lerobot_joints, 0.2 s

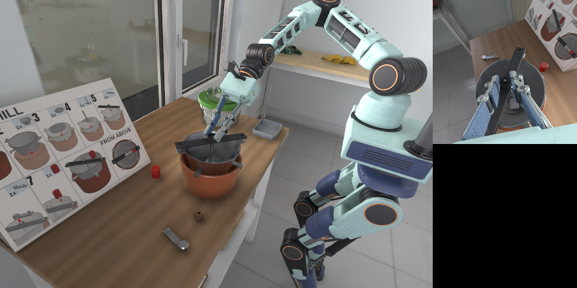R joints 40 66 78 122 116 -19 -14, 445 333 183, 11 75 -65, 99 -14 0, 24. Torso joints 378. Base. Camera 176 896 547, 35 -76 -55, -88 -46 8
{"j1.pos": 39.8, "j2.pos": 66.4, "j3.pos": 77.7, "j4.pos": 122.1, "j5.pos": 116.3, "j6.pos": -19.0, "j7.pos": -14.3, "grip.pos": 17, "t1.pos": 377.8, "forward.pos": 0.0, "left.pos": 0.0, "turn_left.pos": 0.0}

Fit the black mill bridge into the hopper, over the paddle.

{"j1.pos": 39.6, "j2.pos": 66.5, "j3.pos": 77.0, "j4.pos": 122.2, "j5.pos": 115.8, "j6.pos": -18.5, "j7.pos": -14.3, "grip.pos": 0, "t1.pos": 377.8, "forward.pos": -0.1, "left.pos": 0.2, "turn_left.pos": 0.0}
